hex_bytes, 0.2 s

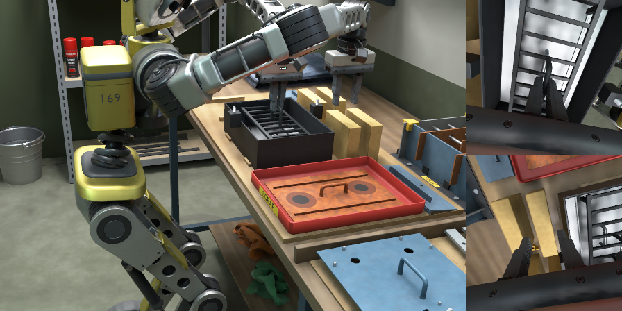R 287 438 1272, 0 100 0, -95 0 -30, 40. L 123 474 1315, -1 100 0, -95 -1 -30, 7. Base. Camera 601, 1 43 91, 100 -2 0

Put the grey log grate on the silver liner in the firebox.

800800800800800800A3C8087FC8B2800800800FFF800800800
